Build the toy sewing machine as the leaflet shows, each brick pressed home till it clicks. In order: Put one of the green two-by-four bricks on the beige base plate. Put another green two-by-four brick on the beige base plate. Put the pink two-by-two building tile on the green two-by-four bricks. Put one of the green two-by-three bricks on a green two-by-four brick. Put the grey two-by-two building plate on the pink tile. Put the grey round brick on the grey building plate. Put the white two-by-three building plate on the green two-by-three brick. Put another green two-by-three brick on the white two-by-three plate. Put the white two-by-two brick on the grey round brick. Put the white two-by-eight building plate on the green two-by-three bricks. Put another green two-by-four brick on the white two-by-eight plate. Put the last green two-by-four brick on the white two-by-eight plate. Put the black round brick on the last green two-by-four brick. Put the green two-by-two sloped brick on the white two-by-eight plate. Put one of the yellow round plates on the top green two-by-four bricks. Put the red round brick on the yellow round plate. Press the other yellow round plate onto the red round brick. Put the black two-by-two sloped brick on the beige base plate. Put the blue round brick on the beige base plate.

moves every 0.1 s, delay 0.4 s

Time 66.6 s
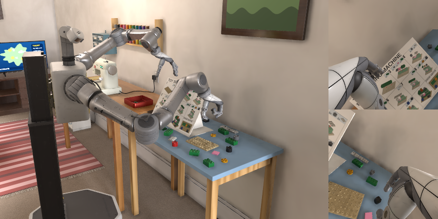C518 R563626600499600499589501545029t514519622i517580624m507547581r489543571e485614533 L507590697500600500407500464104t509510633i525388635m506387635r489387631e427539754

R535534527500497498500t500501500i500501500m500500499r501500500
R532532525500498498500t500502500i500499500r501500500
R527528521500498498500i499503501m500500501r500500501
R522523517500498498500
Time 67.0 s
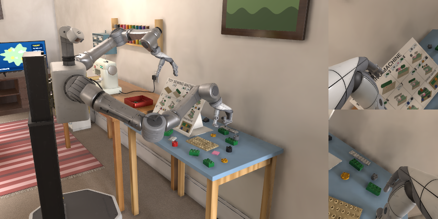C518 R581643613498600500586501550026t515521622i517578623m507547581r489543571e491619548 L507590697500600500407500464104t509510633i525388635m506387635r489387631e427538754

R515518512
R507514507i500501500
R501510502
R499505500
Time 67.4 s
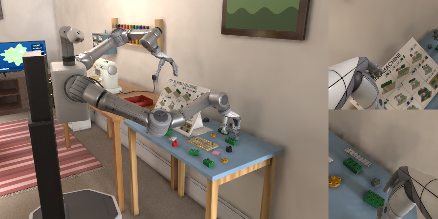C518 R593655622499600499585501553023t515523622i517577623m507547580r490543571e496619565 L507590697500600500407500464104t509510633i525388635m506387635r489387631e427538754

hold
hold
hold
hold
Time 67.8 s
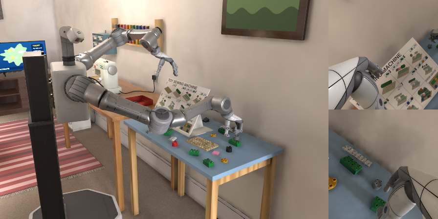C518 R597661625500600500584500554024t515523622i517579623m507547580r489543571e497619572 L507590697500600500407500464104t509510633i525388635m506387635r489387631e427538754

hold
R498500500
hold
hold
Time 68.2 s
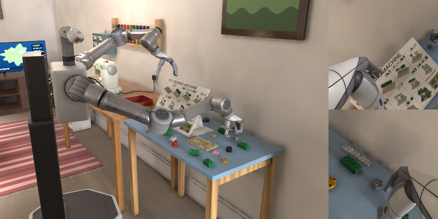C518 R597661625500600500584500554024t515523622i517579623m507547580r489543571e497620572 L507590697500600500407500464104t509510633i525388635m506387635r489387631e427538755

hold
R492498498t500497500i500503500
R485496495
R475494491
R468492489
R465491487
R466491487
